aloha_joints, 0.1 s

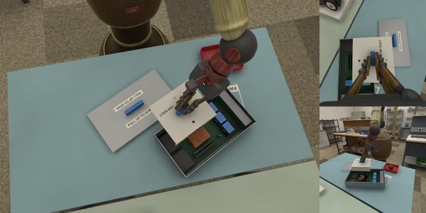R joints -15 25 40 70 -35 48 -70, 688 61 174, 14 -40 -91, -94 -35 0, 13. Torso joints 304. Camera 873 -80 914, -27 8 -96, 28 96 1
[-0.268, 0.435, 0.701, 1.226, -0.603, 0.833, -1.230, 0.10, 0.304]

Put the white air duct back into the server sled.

[-0.320, 0.533, 0.643, 1.127, -0.566, 0.895, -1.232, 0.00, 0.304]
